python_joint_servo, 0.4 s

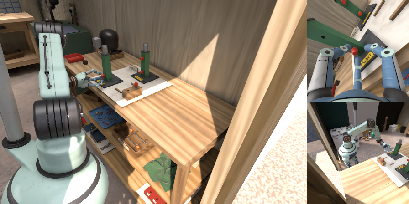R joints -58 56 96 -105 81 -25, 469 384 68, 96 -25 -15, -15 3 -99, 38, tips 0 -27 147, 23 14 147, -23 13 147. Torso joints 273. Base. Camera -240 -460 630, 70 43 -57, 55 -84 5
arm.servo_j([-1.021, 0.983, 1.683, -1.826, 1.420, -0.428])
arm.gripper.move(0.038)
arm.move_thumb(0.000, -0.027, 0.147)
arm.move_index(0.023, 0.014, 0.147)
arm.move_middle(-0.023, 0.013, 0.147)
torso.move(0.273)
base.move(0.000, 0.000, 0.000)

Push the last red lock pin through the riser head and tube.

arm.servo_j([-0.946, 0.702, 1.792, -1.456, 1.101, -0.628])
arm.move_index(0.024, 0.014, 0.147)
arm.move_middle(-0.024, 0.013, 0.147)
